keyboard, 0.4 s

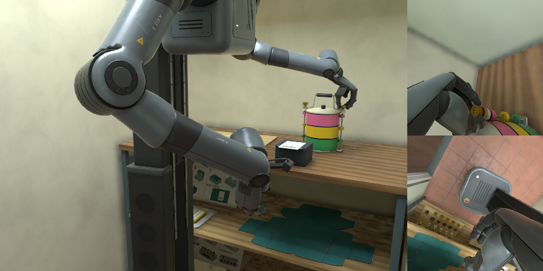R 157 358 879, 46 36 81, -38 91 -18, 35, tips 17 21 124, 26 72 125, 6 73 124, -15 73 121. L 592 198 1488, -5 96 29, -99 0 -15, 17, tips 17 -31 123, 25 -65 124, 6 -64 124, -13 -42 57. Base. Camera 1244, 0 21 98, 100 1 0

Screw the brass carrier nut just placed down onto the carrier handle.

R> x1 L> d2 f1 s1 q27 z4 thumb -1 12 3 index 0 -7 1 middle 0 -9 2
